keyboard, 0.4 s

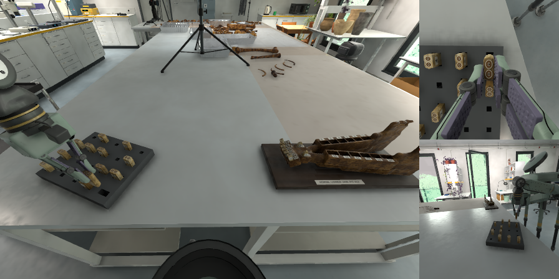R -316 323 227, 20 98 -8, -35 0 -94, 13. Base. Head -1 43. Camera 450, 0 68 73, 100 0 0

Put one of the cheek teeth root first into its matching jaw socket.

> d77 r16 w15 q3 x5
